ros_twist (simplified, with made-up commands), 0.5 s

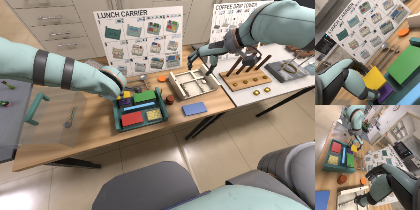R 450 -281 212, 0 0 -100, 67 74 0, 53, tips 13 6 105, 18 72 105, 4 72 105. L 510 16 85, 0 0 -100, -100 0 0, 47, tips 13 -7 105, 18 -66 105, 3 -67 105. Base. Camera 180 -24 510, 47 -19 -86, -28 -96 6

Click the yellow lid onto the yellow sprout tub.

right_twist: {linear: {x: 0.000, y: 0.000, z: 0.000}, angular: {x: 0.00, y: 0.00, z: 0.00}}
right_gripper: {position: 0.053}
right_thumb: {thumb_x: 0.000, thumb_y: 0.000, thumb_z: 0.000}
right_index: {index_x: 0.000, index_y: 0.000, index_z: 0.000}
right_middle: {middle_x: 0.000, middle_y: 0.000, middle_z: 0.000}
left_twist: {linear: {x: -0.159, y: -0.163, z: -0.002}, angular: {x: 0.00, y: 0.00, z: 0.00}}
left_gripper: {position: 0.032}
left_thumb: {thumb_x: 0.002, thumb_y: 0.000, thumb_z: 0.002}
left_index: {index_x: 0.000, index_y: 0.000, index_z: 0.000}
left_middle: {middle_x: 0.000, middle_y: 0.000, middle_z: 0.000}
cmd_vel: {linear: {x: 0.000, y: 0.000}, angular: {z: 0.000}}
